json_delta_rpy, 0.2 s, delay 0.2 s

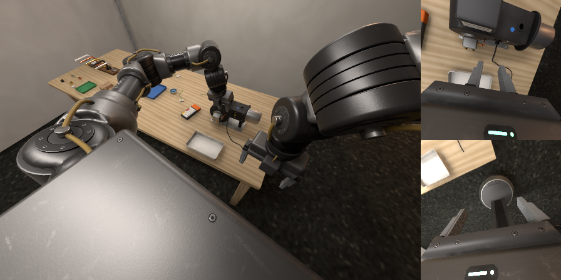R 317 18 345, 0 0 -100, 0 -100 0, 110. L 592 318 210, 30 -8 -95, 12 -99 12, 33. Camera 108 43 713, 46 34 -82, 60 -80 0

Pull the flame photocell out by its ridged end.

{"right": {"position": {"x": 0.1, "y": 0.0, "z": 0.0}}, "left": {"position": {"x": 7.5, "y": -3.2, "z": 1.5}, "rotation": {"roll": 1.0, "pitch": 0.5, "yaw": 0.5}}}
